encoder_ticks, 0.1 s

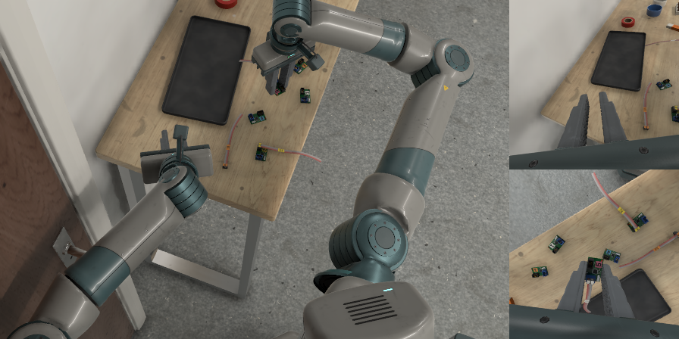R joints 107 100 -89 118 93 -107 55, 351 -607 120, 2 -4 -100, 60 80 -2, 24. L joints 96 -10 -88 100 -128 60 -117, 502 -373 166, 39 -67 -63, -86 -50 0, 18. Torso joints 623. Camera 193 192 1313, 10 -44 -89, -94 -34 7
3269,3187,1039,3396,3106,831,2679,24,3136,1931,1043,3183,589,2731,713,18,623

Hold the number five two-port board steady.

3282,3235,999,3395,3106,843,2863,0,3134,1930,1042,3183,587,2731,714,18,624
